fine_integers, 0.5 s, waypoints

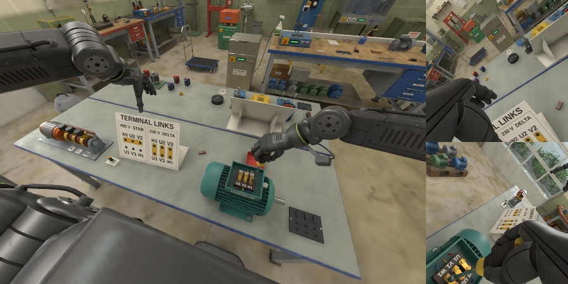R 426 -51 410, 7 -1 -100, -13 99 -2, 22, tips 13 28 105, 18 62 105, 3 65 105, -10 59 102, -23 60 92. L 444 370 528, 0 0 -100, -98 -21 0, 81, tips 13 10 103, 18 -89 104, 3 -90 105, -11 -90 102, -24 -88 86. Base. Camera 126 26 802, 61 21 -77, 33 -94 0
42560,-5073,40965,-2068,30643,-171,2228,1300,2826,10465,1771,6163,10494,311,6465,10479,-1050,5875,10244,-2313,6030,9154,44355,36962,52766,24415,-19749,-5,8060,1261,1037,10329,1774,-8903,10426,337,-8953,10525,-1054,-9010,10210,-2366,-8787,8575,0,0,0

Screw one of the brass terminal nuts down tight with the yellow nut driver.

42812,-5004,41163,-10515,28936,457,707,1500,5426,9265,1699,4509,10053,404,5660,10301,-1049,5872,10246,-2312,6082,9154,44352,37077,52726,24416,-19750,-6,8060,1261,1037,10329,1775,-8903,10426,337,-8953,10525,-1056,-9010,10210,-2368,-8786,8575,-10,-11,-1
